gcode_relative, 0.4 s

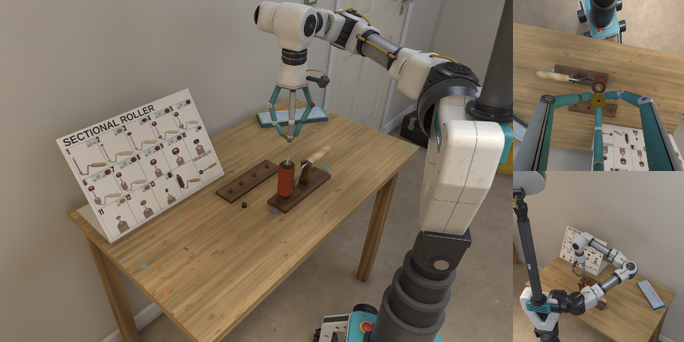R 408 -146 1020, 0 0 -100, 72 70 0, 24, tips 0 -18 199, 16 9 199, -16 9 199. Base. Camera 240 731 1555, 23 -77 -59, -96 -29 1

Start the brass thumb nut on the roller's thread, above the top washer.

G91 G1 X-0.5 Y0.7 Z-42.6 A0.0 B0.0 C0.0 S9.3
